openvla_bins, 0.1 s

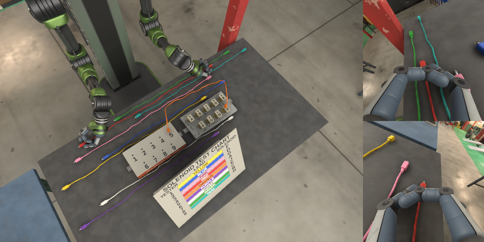R -492 109 1175, -73 64 23, -68 -72 -14, 0, tips 0 -19 146, 12 -21 98, -12 18 146. L 157 -316 1357, 68 -26 68, 34 94 2, 0, tips 0 19 146, 12 22 98, -12 -18 147. Base. Camera 1979, 1 -38 -93

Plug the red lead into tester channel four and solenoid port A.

128 128 128 128 128 128 1 128 128 128 128 128 128 128 128 128 128 128 128 128 128 128 1 128 128 128 128 128 128 128 128 128 128 128 128
